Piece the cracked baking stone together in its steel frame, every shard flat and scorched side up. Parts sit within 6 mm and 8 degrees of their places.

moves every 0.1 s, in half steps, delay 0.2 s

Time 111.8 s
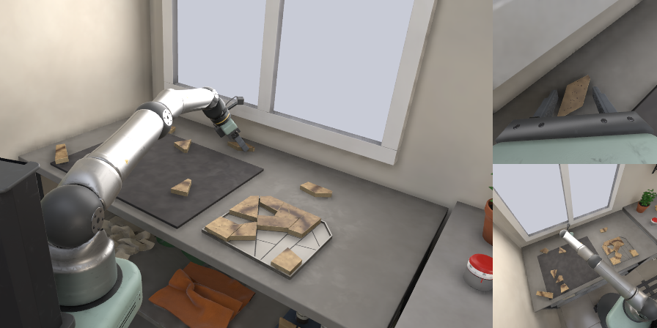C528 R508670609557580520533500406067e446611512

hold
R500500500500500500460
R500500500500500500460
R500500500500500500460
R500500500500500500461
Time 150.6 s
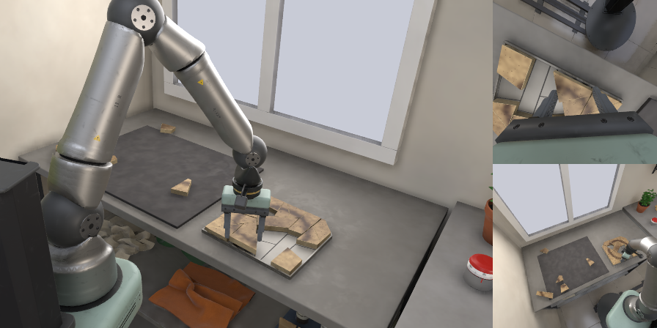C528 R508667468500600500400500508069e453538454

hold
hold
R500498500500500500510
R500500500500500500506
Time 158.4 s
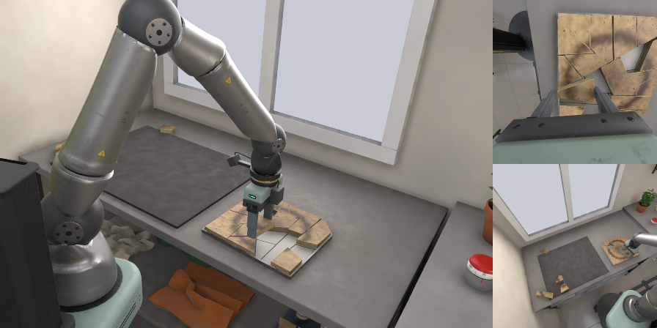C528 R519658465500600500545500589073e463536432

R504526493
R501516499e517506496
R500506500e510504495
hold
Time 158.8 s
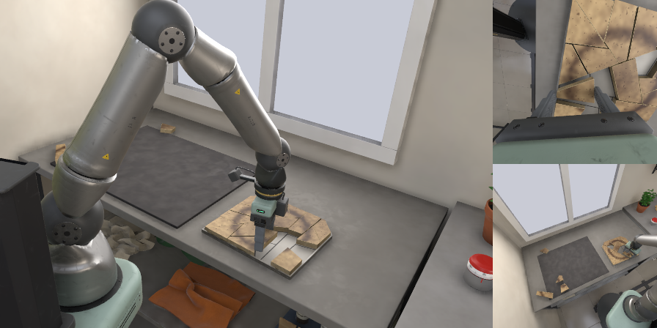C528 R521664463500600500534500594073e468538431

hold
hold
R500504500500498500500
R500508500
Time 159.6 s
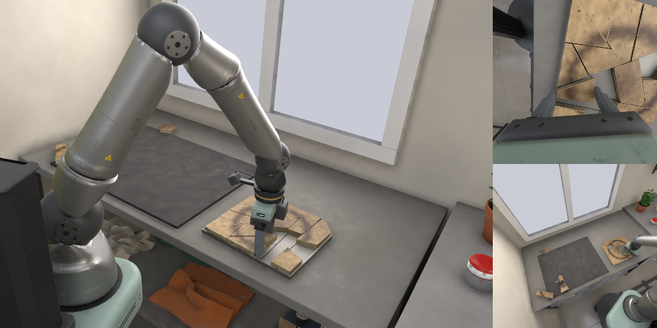C528 R521667463500600500533500594073e471539431

R496512499
R496506499
R497502500
hold
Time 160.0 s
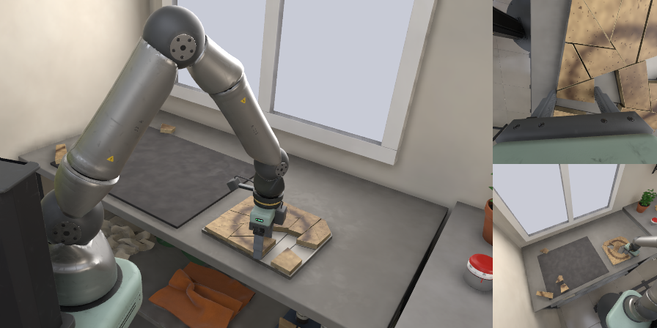C528 R520670462500600500533500594073e473540431

hold
hold
R500500500500500500510
R500500500500500500506
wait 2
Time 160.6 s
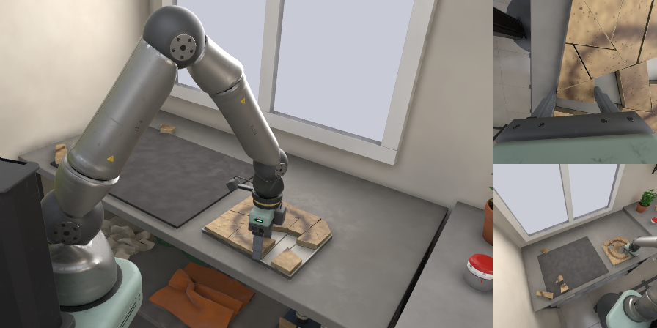C528 R520670462500600500533500594073e473540432

R500490500
R500476500
R492456506500502500500
R478440515499504501500
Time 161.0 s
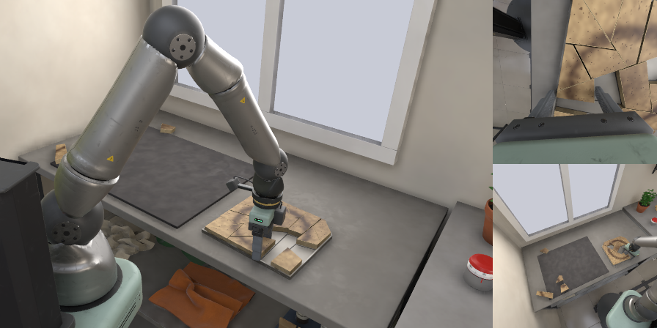C528 R520669462500600500533500594079e472540431

R454438529499508501500
R430450547499512501500
R415470557499514501500
R409486560497514500500
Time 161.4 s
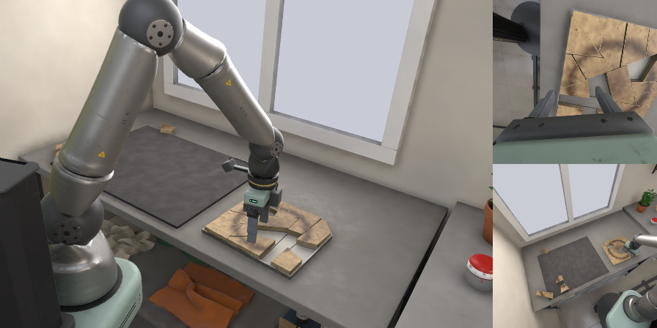C528 R515657466500600500536500593079e462535430

R406494560497516500500
R406498560499516501500
R408500559499516501500
R408502562497514500500
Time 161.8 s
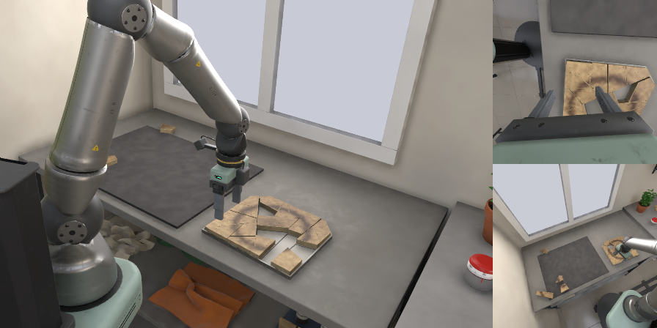C528 R495653479500600498547502588079e450531433

R408500562499514499500
R406500560499516499500
R406500560499516499500
R408500562499516499500
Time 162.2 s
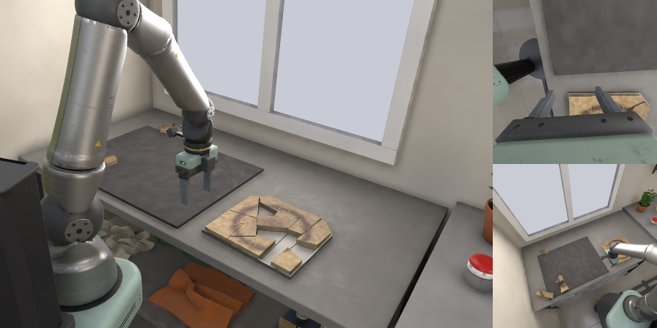C528 R475653492500600497556503582079e444531438

R408500562500516500500
R409500560500516500500
R408500562500514497500
R406500560500514497500
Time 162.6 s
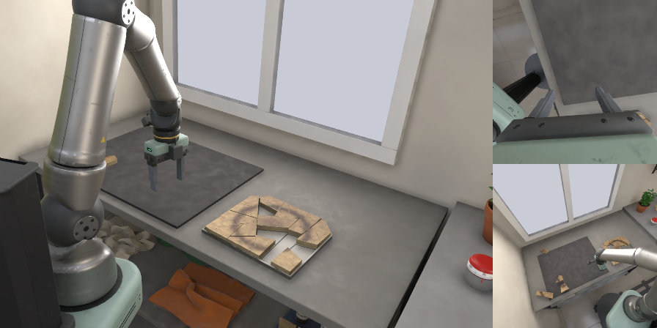C528 R457653504501600495565503576079e442532444

R408500562500516497500
R409500560500516497500
R408502562500516497500
R406500560501516499500
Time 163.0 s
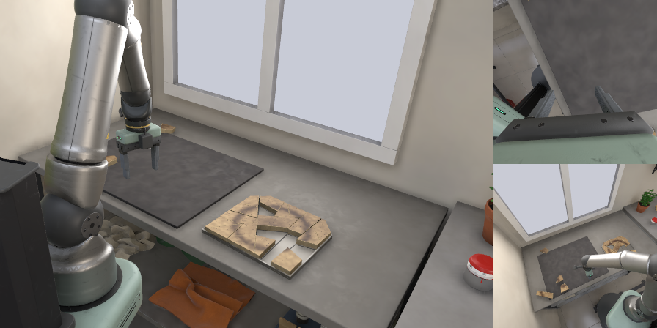C528 R434653519503600495575501567079e439535455

R409500560501516499500
R409500560500514497500e473532559
R406502560500514497500e468536561
R406502560503516497500e460538558
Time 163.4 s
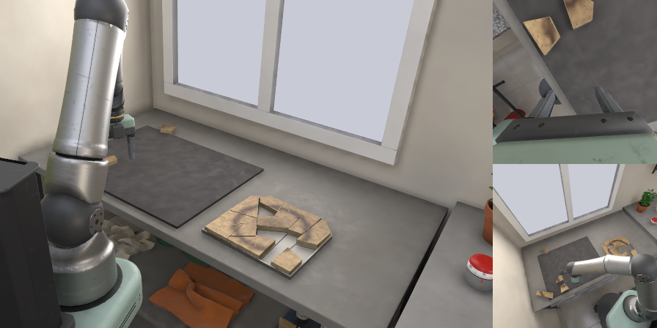C528 R416653531504600494581500558079e433540467

R406500560503516497500e453542554
R408500562500514497500
R408500562500514497500
R408502562503516497500
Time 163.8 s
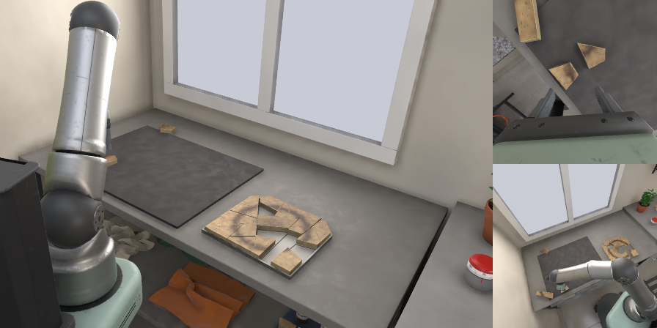C528 R393653546507600494588497547079e424549480

R412506557503514497500
R419510553503514497500
R432516544501512499500
R448522533501508499500
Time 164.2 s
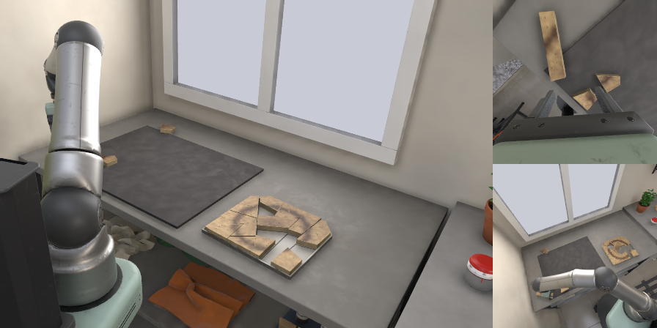C528 R373653559508599493593495537079e411562492

R470528521
R488526508501502501500
R499516501
R501506501
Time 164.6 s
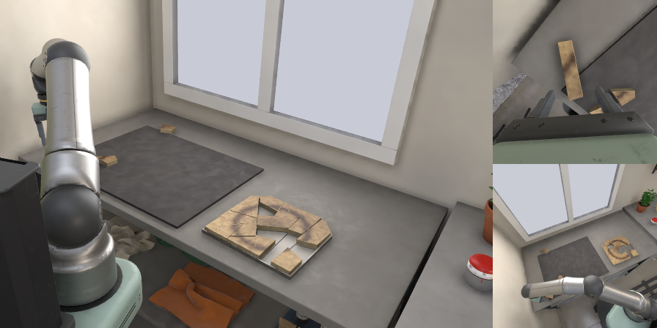C528 R361658567509599493595493530079e402573498

hold
R500500500
hold
R500506500500496500469
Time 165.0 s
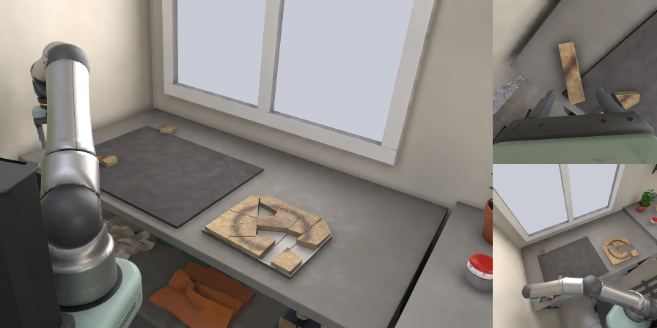C528 R361660567509599493595494530079e402574498

R501516501499492501500
R501526501497492503500
R501532501499494504500
R500530500500496503500
